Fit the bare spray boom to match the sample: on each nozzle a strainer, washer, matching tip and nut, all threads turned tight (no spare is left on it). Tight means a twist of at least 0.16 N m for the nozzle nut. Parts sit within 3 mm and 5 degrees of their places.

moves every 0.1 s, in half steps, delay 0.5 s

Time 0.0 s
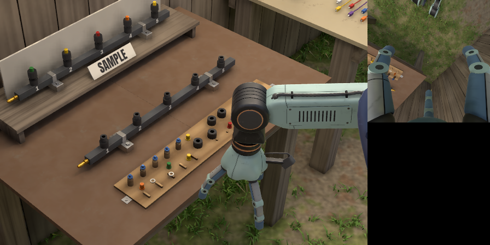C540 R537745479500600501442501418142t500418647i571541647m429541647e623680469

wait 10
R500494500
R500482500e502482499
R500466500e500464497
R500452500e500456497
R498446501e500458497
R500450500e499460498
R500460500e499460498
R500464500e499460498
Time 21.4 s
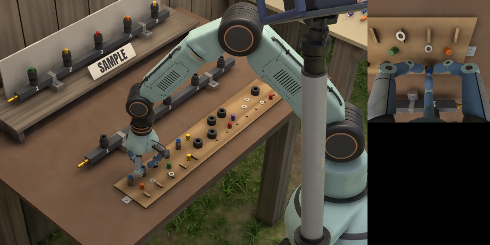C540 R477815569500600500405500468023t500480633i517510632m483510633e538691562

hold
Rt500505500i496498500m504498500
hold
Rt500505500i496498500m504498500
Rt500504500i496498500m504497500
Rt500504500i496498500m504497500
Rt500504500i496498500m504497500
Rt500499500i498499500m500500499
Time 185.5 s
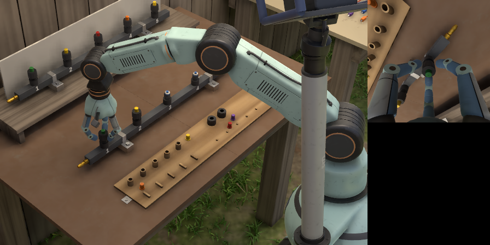C540 R446800590500600500407500538035t500475646i522513647m478513646e526710569

R500500500500394500500
R500500500500396500500
R500500500500398500500
R500500500501396502500
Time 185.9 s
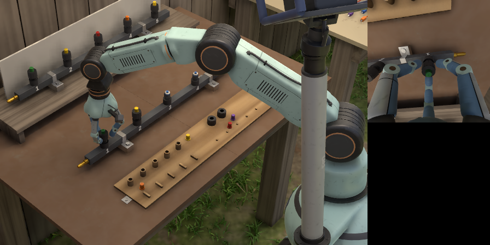C540 R447800590500600500405500470035t500475646i522513647m478513646e526710569

R500500500501394502500
R500500500500394500500
R500500500500394500500
R500500500501396502500
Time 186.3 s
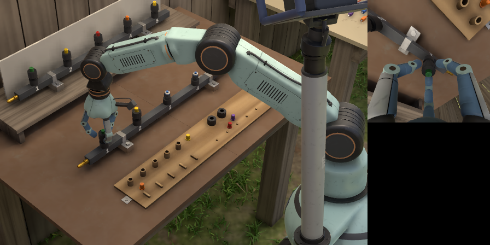C540 R447800590500600500461500408035t500475646i522513647m478513646e526710569

R500500500501396502500
R500500500500404500500
R500500500500438500500
R500500500500478500500
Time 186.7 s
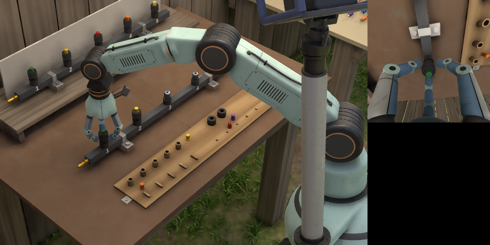C540 R447800590500600500529500404035t500475646i522513647m478513646e526710569

hold
hold
R500500500500502500500t500504500i496498500m504498500
R500500500500504500500
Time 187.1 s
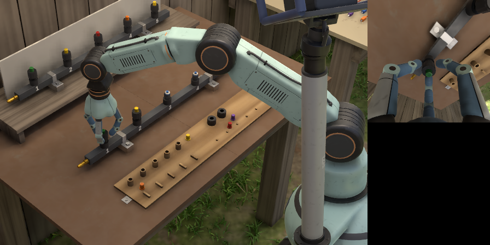C540 R447800590500600500590500456035t500475646i522513647m478513646e526710569

R500500500500506500500t500504500i496498500
R500500500500508500500t500504500i496497500m504498500
R500500500500508500500t500499500i499500500m504498500
R500500500500518500500t500501500i499499499m500499500
R500502500500554500500t500508496i489494494m509494495
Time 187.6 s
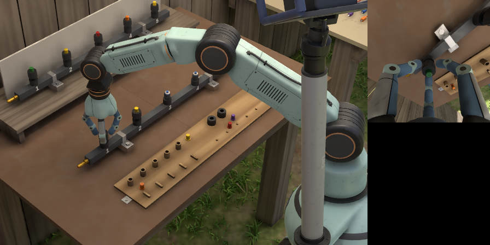C540 R447800590500600500591500459034t500475646i522512647m478513646e526710569

R500502500500590500500t500515493i481489489m517490490
R500500500500608500500t500516492i479489488m519488488
R500498500500612500500t500517492i477488487m521487487
R500498500499612498500t500519491i475487485m523486485
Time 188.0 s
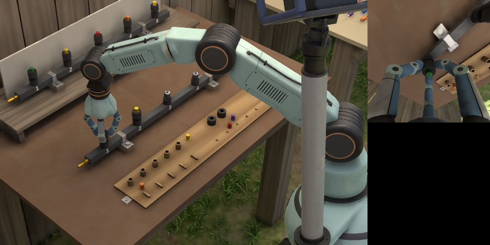C540 R447800590500600500589500454027t500478647i519511647m482511647e526710569

R500498500499614498500t500520490i474487484m524485484
R500498500500612500500
R500498500500610500500
R500498500500612500500
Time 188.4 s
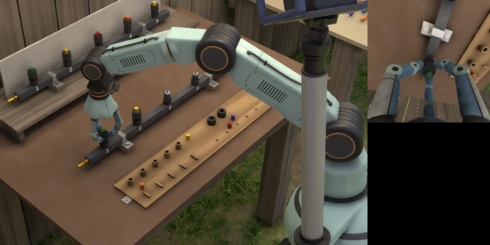C540 R447801590500600500550500413023t500480646i518509646m484510646e526710569

R500498500500612500500
R500498500499612498500
R500498500499610498500
R500498500500610500500
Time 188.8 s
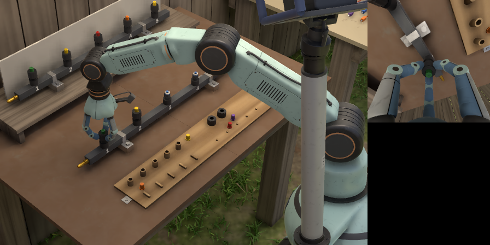C540 R446801590500600500459500409023t500480645i517509646m484510645e526710569

R500498500500612500500
R500498500500612500500
R500498500500612500500
R500498500500612500500
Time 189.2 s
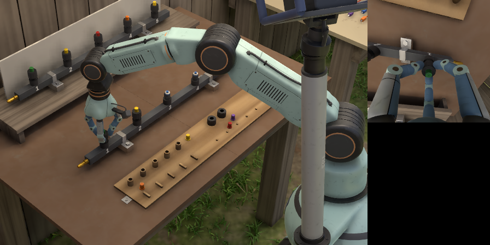C540 R446801590500600500405500469023t500480645i517509646m484510645e526710569

R500498500500614500500
R500498500500614500500
R500498500500612500500
R500498500500612500500
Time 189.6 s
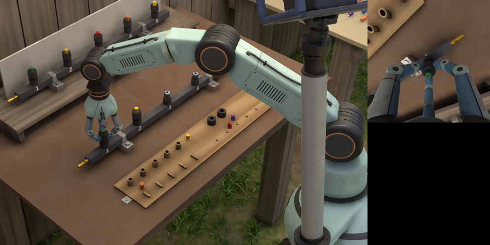C540 R447801590500600500413500549023t500480645i517509646m484510645e526710569

R500498500500614500500
R500498500500612500500
R500498500500614500500
R500498500500612500500
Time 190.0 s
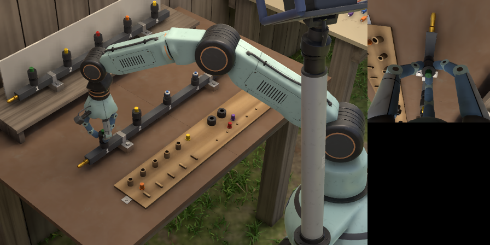C540 R447801590500600500478500598023t500480645i517509646m484510645e526710569

R500498500500610500500
R500498500500610500500i474488484
R500498500500604500500
R500498500500566500500
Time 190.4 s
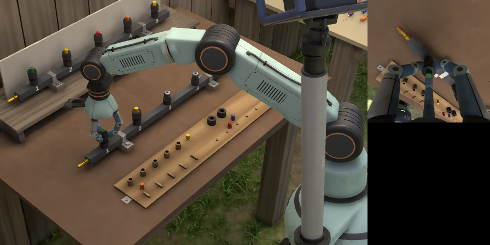C540 R447801590500600500559500581023t500480645i517509646m484510645e526710569

hold
Rt500517492i477489487m521487487
R500498500500500500500t500513494i481492491m517490491
hold
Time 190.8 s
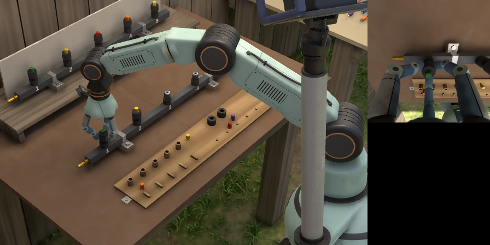C540 R447801590500600500599500512023t500481645i517510646m484510645e526710569

Rt500510495i486493493m513492493
R500498500500498500500t500504499i495497498m505497498
R500498500500494500500t500499500i501500500m499500500
R500500500500492500500t500497500i502501500m498501500
R500500500500484500500t500497499i502501499m498501499
R500500500500450500500
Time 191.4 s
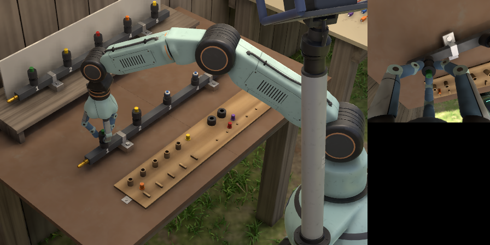C540 R447801590500600500600500493023t500480646i517510646m483510646e526710569

R500500500500414500500t500499500i501501500
R500500500500398500500
R500500500500394500500i501501500m499501500
R500500500500392500500t500499501i502501500m498501501
